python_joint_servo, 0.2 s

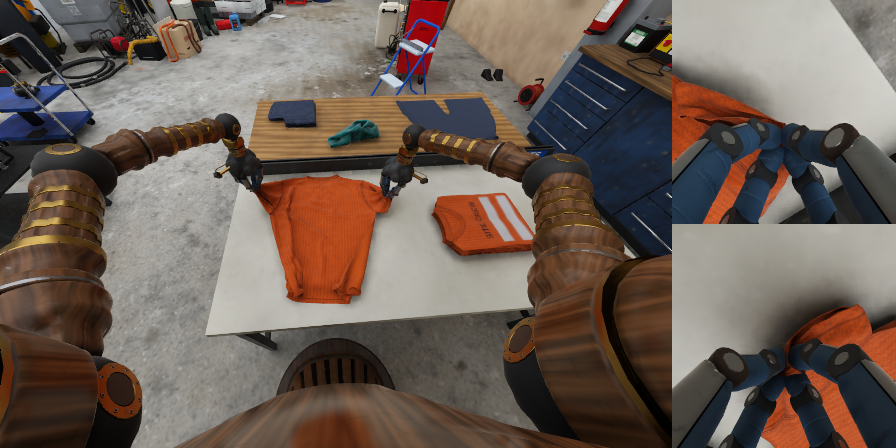R joints 44 80 -104 74 90 -70 -62, 785 -305 64, -1 13 -99, -3 99 13, 0, tips 0 -9 180, 14 2 180, -1 11 182, -12 4 180. L joints 34 87 -109 65 95 -71 -58, 837 295 103, 0 0 -100, -3 100 0, 0, tips 0 9 179, 12 -4 179, -1 -11 182, -13 -4 180. Torso joints 402. Base. Head -5 55. Camera 111 -7 815, 57 -5 -82, -9 -100 0
right.servo_j([0.768, 1.388, -1.814, 1.287, 1.579, -1.223, -1.084])
right.gripper.move(0.000)
right.move_thumb(0.000, -0.009, 0.180)
right.move_index(0.014, 0.002, 0.180)
right.move_middle(-0.001, 0.011, 0.182)
right.move_ring(-0.012, 0.004, 0.180)
left.servo_j([0.598, 1.511, -1.904, 1.137, 1.652, -1.236, -1.005])
left.gripper.move(0.000)
left.move_thumb(0.000, 0.009, 0.179)
left.move_index(0.012, -0.004, 0.179)
left.move_middle(-0.001, -0.011, 0.182)
left.move_ring(-0.013, -0.004, 0.180)
torso.move(0.402)
base.move(0.000, 0.000, 0.000)
head.move(-0.087, 0.958)

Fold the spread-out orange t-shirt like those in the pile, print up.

right.servo_j([0.794, 1.346, -1.793, 1.256, 1.600, -1.202, -1.145])
right.move_thumb(0.000, 0.024, 0.156)
right.move_index(-0.031, 0.000, 0.143)
right.move_middle(0.000, -0.036, 0.140)
right.move_ring(0.032, 0.000, 0.142)
left.move_thumb(0.000, -0.023, 0.155)
left.move_index(-0.032, 0.000, 0.143)
left.move_middle(0.000, 0.036, 0.140)
left.move_ring(0.032, 0.000, 0.143)
head.move(-0.089, 0.959)
